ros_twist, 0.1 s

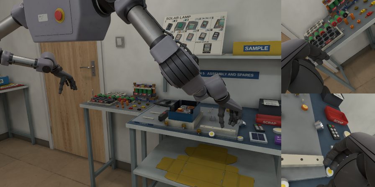R 353 -559 78, 0 1 -100, 82 -57 0, 38, tips 15 20 125, 23 74 125, 5 74 126, -11 40 66, -27 38 59. L 275 360 178, 0 0 -100, -100 0 0, 96, tips 15 12 123, 26 -105 124, 5 -106 125, -16 -106 122, -40 -102 103. Base. Camera -628 -661 451, 85 47 -23, 48 -88 -3

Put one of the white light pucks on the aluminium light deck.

right_twist: {linear: {x: 0.045, y: -0.107, z: -0.046}, angular: {x: -0.02, y: -0.01, z: 0.64}}
right_gripper: {position: 0.038}
right_thumb: {thumb_x: 0.000, thumb_y: 0.000, thumb_z: 0.000}
right_index: {index_x: 0.000, index_y: 0.000, index_z: 0.000}
right_middle: {middle_x: 0.000, middle_y: 0.000, middle_z: 0.000}
right_ring: {ring_x: 0.000, ring_y: 0.000, ring_z: 0.000}
right_little: {little_x: 0.000, little_y: 0.000, little_z: 0.000}
left_twist: {linear: {x: 0.000, y: 0.000, z: 0.000}, angular: {x: 0.00, y: 0.00, z: 0.00}}
left_gripper: {position: 0.096}
left_thumb: {thumb_x: 0.000, thumb_y: 0.000, thumb_z: 0.000}
left_index: {index_x: 0.000, index_y: 0.000, index_z: 0.000}
left_middle: {middle_x: 0.000, middle_y: 0.000, middle_z: 0.000}
left_ring: {ring_x: 0.000, ring_y: 0.000, ring_z: 0.000}
left_little: {little_x: 0.000, little_y: 0.000, little_z: 0.000}
cmd_vel: {linear: {x: 0.000, y: 0.000}, angular: {z: 0.00}}
